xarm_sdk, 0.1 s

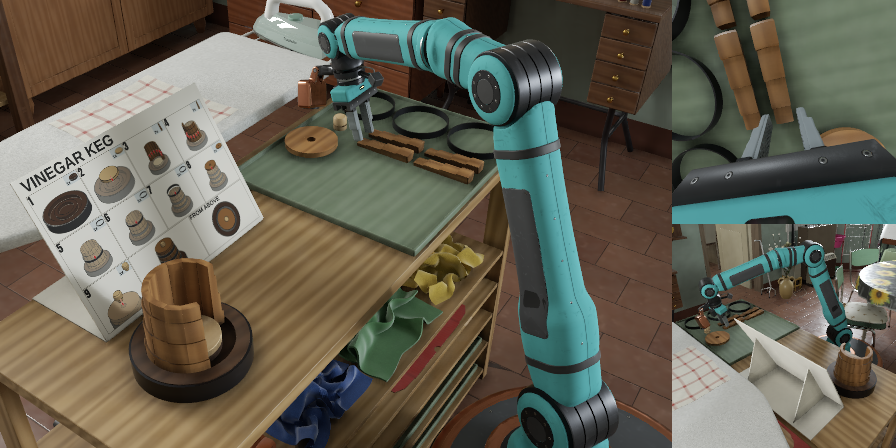R 736 -290 43, -28 -2 -96, -6 100 0, 35. Camera -172 965 938, 49 -63 -60, -79 -62 0
arm.set_servo_cartesian([735.7, -289.7, 43.3, 179.9, -16.1, -176.3])
arm.set_gripper_position(272)

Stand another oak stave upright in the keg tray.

arm.set_servo_cartesian([734.6, -289.5, 23.8, 179.9, -16.1, -176.2])
